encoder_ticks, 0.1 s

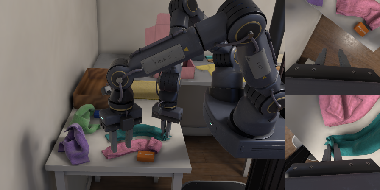R joints -33 59 10 102 -39 40 10, 363 79 786, 0 0 -100, 89 -45 0, 7. L joints 15 35 6 81 -26 63 -59, 526 336 911, 0 0 -100, -88 -48 0, 35. Torso joints 481. Base. Camera 489 971 1371, -3 -91 -42, -100 2 3
1678,2719,2161,3206,1599,2500,2167,7,2220,2442,2120,2972,1747,2765,1371,35,481,0,0,2048

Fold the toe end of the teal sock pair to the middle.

1685,2723,2165,3200,1602,2506,2158,8,2220,2442,2120,2972,1747,2765,1371,35,481,0,0,2048
